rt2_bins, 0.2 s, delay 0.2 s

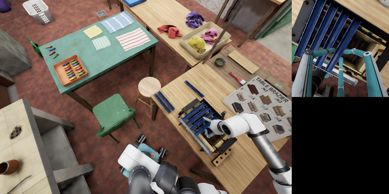R 439 -241 146, 18 3 -98, -38 -92 -10, 30, tips 0 -27 199, 15 11 198, -15 12 197. Base. Camera 98 22 975, 34 22 -91, 53 -85 -1

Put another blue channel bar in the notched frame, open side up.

0 128 128 137 128 128 128 206 128 128 128 128 128 128 128 128 128 128 128 128
